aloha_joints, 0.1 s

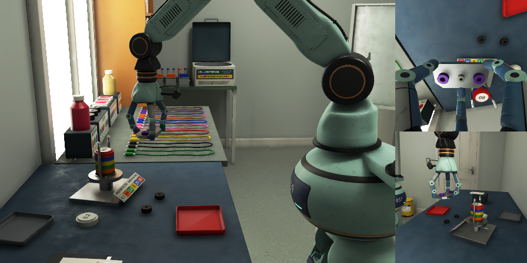R joints 23 35 93 2 48 -68, 499 -210 182, 0 -1 -100, 72 70 0, 79, tips 0 -56 146, 48 28 147, -27 16 146. Torso joints 319. Base. Camera 416 1029 516, -5 -96 -26, -100 5 0
[0.395, 0.610, 1.623, 0.032, 0.837, -1.187, 0.56, 0.000, -0.056, 0.146, 0.048, 0.028, 0.147, -0.027, 0.016, 0.146, 0.319, 0.000, 0.000, 0.000]

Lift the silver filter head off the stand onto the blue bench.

[0.433, 0.631, 1.739, 0.035, 0.707, -1.230, 0.45, 0.000, -0.046, 0.146, 0.036, 0.021, 0.146, -0.016, 0.010, 0.142, 0.319, 0.000, 0.000, 0.000]
